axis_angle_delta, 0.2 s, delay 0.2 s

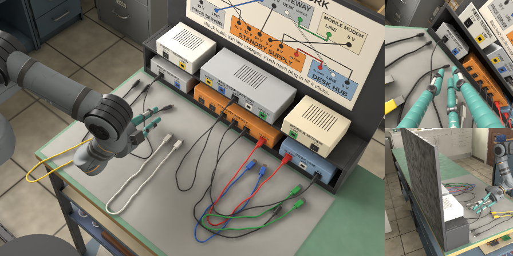R 551 -154 46, 94 10 -33, 33 4 94, 25. Base. Camera -140 -830 1257, 48 36 -80, 64 -77 4

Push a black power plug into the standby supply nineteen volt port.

position: 0.0 0.0 -0.4; rotation: -0.18 0.96 -0.23 0.4
